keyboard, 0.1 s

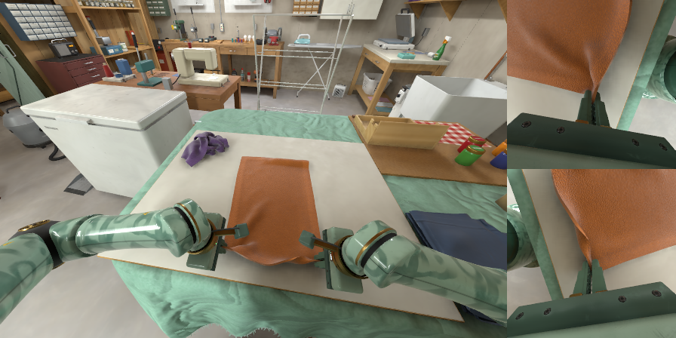R 166 462 169, -11 95 29, 12 -28 95, 4. L -84 465 204, 17 95 25, -14 27 -95, 3. Base. Head 8 42. Camera 1299, 0 67 74, 100 0 0

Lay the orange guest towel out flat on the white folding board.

R> f2 s5 x4 L> f1 s4 x3
